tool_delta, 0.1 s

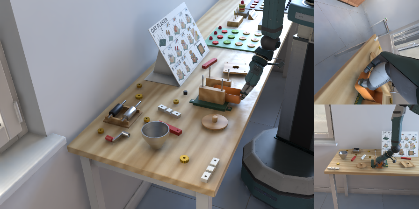R 326 800 1280, -33 93 15, -44 -1 -90, 14, tips 16 26 124, 15 67 126, 6 44 74. Base. Camera 849, -3 54 84, 100 5 0

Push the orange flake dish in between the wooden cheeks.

R485500506500498501500t500500500i500501500m500500500 B500500500
